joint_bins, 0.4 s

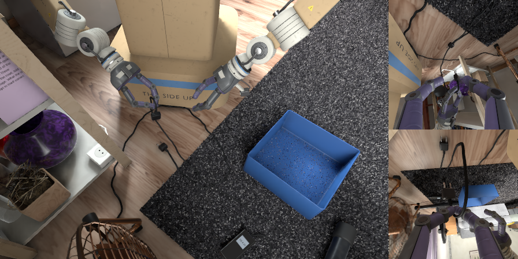R joints 47 20 -62 85 -25 -21 -49, 442 14 240, 31 69 -65, -84 52 15, 0, tips 0 -4 143, 0 6 146. L joints 70 48 -93 96 -21 -1 -57, 416 144 247, 17 -67 -72, 98 13 12, 37, tips 0 27 146, 0 -26 147. Torso joints 28. Camera 902 217 792, -57 -10 -82, -15 99 -1

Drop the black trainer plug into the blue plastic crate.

143 104 122 99 117 140 123 0 128 124 131 128 133 133 101 122 140 124 159 120 152 76 128 128 128 128 128 128 128
